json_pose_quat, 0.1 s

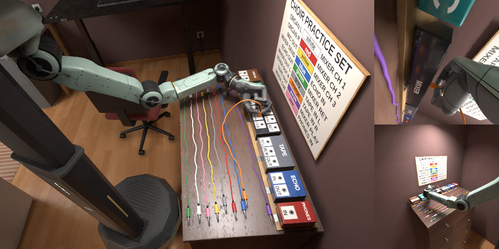R 356 -685 80, -87 -43 -26, 43 -90 5, 0, tips 20 44 128, 24 69 131, 8 54 75, -14 51 68. Base. Camera -319 -712 797, 57 32 -76, 36 -92 -12
{"arm": {"position": [0.356, -0.685, 0.080], "rotation": [0.155, 0.776, 0.162, -0.590], "gripper": 0.000, "thumb": [0.020, 0.044, 0.128], "index": [0.024, 0.069, 0.131], "middle": [0.008, 0.054, 0.075], "ring": [-0.014, 0.051, 0.068]}, "base": [0.000, 0.000, 0.000]}

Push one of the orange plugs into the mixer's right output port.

{"arm": {"position": [0.356, -0.685, 0.068], "rotation": [0.152, 0.775, 0.165, -0.591], "thumb": [0.025, 0.064, 0.117], "index": [0.028, 0.050, 0.119], "middle": [0.008, 0.054, 0.076], "ring": [-0.013, 0.050, 0.068]}}
